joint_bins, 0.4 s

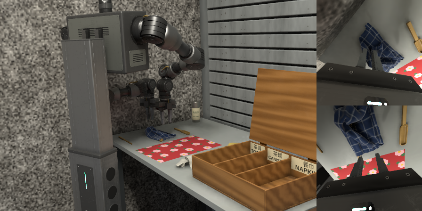R joints 66 5 -104 82 -71 -22 102, 440 -39 107, 0 1 -100, 90 -43 0, 36. L joints 17 -4 -23 83 18 -101 15, 501 124 98, 0 0 -100, 17 -99 0, 16. Torso joints 945. Base. Camera -1255 -1229 639, 79 58 -21, 58 -81 -6

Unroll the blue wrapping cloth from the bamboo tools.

126 133 128 135 132 123 128 84 129 124 127 118 124 136 126 98 128 128 128 128
